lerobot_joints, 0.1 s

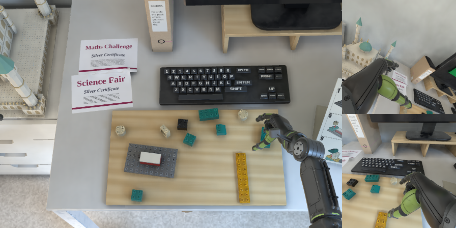R joints 25 60 -35 76 95 -39 10, 527 -377 85, 4 58 -81, 98 -17 -7, 57, tips 15 -3 125, 15 96 125, 7 44 74, -10 40 66, -21 39 59. L joints 11 53 19 115 76 -61 67, 497 326 391, 40 -83 -39, -89 -45 6, 96, tips 15 12 123, 21 -106 124, 4 -106 125, -13 -107 122, -28 -104 102. Torso joints 429. Base. Camera 5 -183 1395, 41 5 -91, 2 -100 -5
{"right_j1.pos": 25.0, "right_j2.pos": 59.7, "right_j3.pos": -34.5, "right_j4.pos": 76.2, "right_j5.pos": 94.6, "right_j6.pos": -38.9, "right_j7.pos": 10.4, "right_grip.pos": 60, "right_thumb_x.pos": 14.8, "right_thumb_y.pos": -2.5, "right_thumb_z.pos": 124.8, "right_index_x.pos": 14.9, "right_index_y.pos": 96.0, "right_index_z.pos": 125.3, "right_middle_x.pos": 6.5, "right_middle_y.pos": 43.7, "right_middle_z.pos": 73.9, "right_ring_x.pos": -9.6, "right_ring_y.pos": 40.3, "right_ring_z.pos": 66.3, "right_little_x.pos": -21.3, "right_little_y.pos": 38.8, "right_little_z.pos": 59.5, "left_j1.pos": 10.7, "left_j2.pos": 53.0, "left_j3.pos": 19.1, "left_j4.pos": 115.0, "left_j5.pos": 76.3, "left_j6.pos": -61.1, "left_j7.pos": 67.4, "left_grip.pos": 100, "left_thumb_x.pos": 15.0, "left_thumb_y.pos": 12.0, "left_thumb_z.pos": 123.1, "left_index_x.pos": 21.1, "left_index_y.pos": -105.6, "left_index_z.pos": 124.2, "left_middle_x.pos": 4.0, "left_middle_y.pos": -106.2, "left_middle_z.pos": 125.3, "left_ring_x.pos": -12.6, "left_ring_y.pos": -106.9, "left_ring_z.pos": 121.5, "left_little_x.pos": -28.1, "left_little_y.pos": -104.4, "left_little_z.pos": 102.2, "t1.pos": 428.9, "forward.pos": 0.0, "left.pos": 0.0, "turn_left.pos": 0.0}

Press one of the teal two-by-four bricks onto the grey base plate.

{"right_j1.pos": 23.8, "right_j2.pos": 56.0, "right_j3.pos": -29.7, "right_j4.pos": 66.1, "right_j5.pos": 102.8, "right_j6.pos": -40.5, "right_j7.pos": -5.5, "right_grip.pos": 60, "right_thumb_x.pos": 14.8, "right_thumb_y.pos": -2.4, "right_thumb_z.pos": 124.8, "right_index_x.pos": 14.9, "right_index_y.pos": 96.8, "right_index_z.pos": 125.4, "right_middle_x.pos": 6.2, "right_middle_y.pos": 43.8, "right_middle_z.pos": 73.8, "right_ring_x.pos": -9.7, "right_ring_y.pos": 40.6, "right_ring_z.pos": 65.9, "right_little_x.pos": -21.1, "right_little_y.pos": 39.2, "right_little_z.pos": 59.3, "left_j1.pos": 10.7, "left_j2.pos": 53.0, "left_j3.pos": 19.1, "left_j4.pos": 114.9, "left_j5.pos": 76.3, "left_j6.pos": -61.1, "left_j7.pos": 67.4, "left_grip.pos": 100, "left_thumb_x.pos": 15.0, "left_thumb_y.pos": 12.0, "left_thumb_z.pos": 123.1, "left_index_x.pos": 21.1, "left_index_y.pos": -105.6, "left_index_z.pos": 124.2, "left_middle_x.pos": 4.0, "left_middle_y.pos": -106.2, "left_middle_z.pos": 125.3, "left_ring_x.pos": -12.6, "left_ring_y.pos": -106.9, "left_ring_z.pos": 121.5, "left_little_x.pos": -28.2, "left_little_y.pos": -104.4, "left_little_z.pos": 102.2, "t1.pos": 428.9, "forward.pos": 0.1, "left.pos": 0.0, "turn_left.pos": 0.0}
